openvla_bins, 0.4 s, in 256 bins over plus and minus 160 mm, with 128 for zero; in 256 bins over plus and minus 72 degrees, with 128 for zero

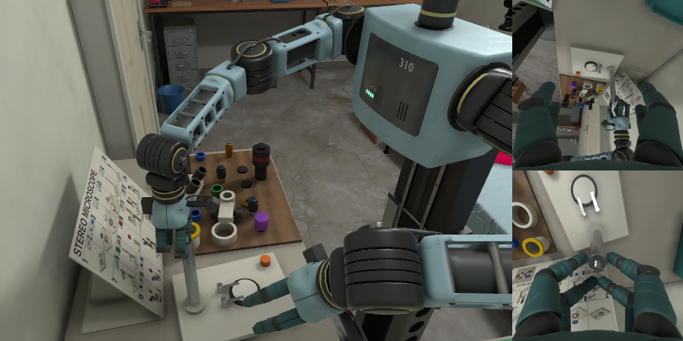R -161 153 782, -1 81 58, 1 58 -81, 24, tips 18 -21 130, 19 20 132, -19 7 126, -19 -7 126. L 58 178 546, -26 39 88, -89 26 -38, 112, tips 19 66 131, 19 -66 131, -19 -66 131, -19 66 131. Base. Camera 811, 1 -81 -59

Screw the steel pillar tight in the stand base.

134 135 119 130 58 78 78 128 126 129 128 132 127 128 140 132 128 116 132 128 128 128 128 128 128 255 128 128 128 128 128 128 128 128 128 128 128 128 128 128 128
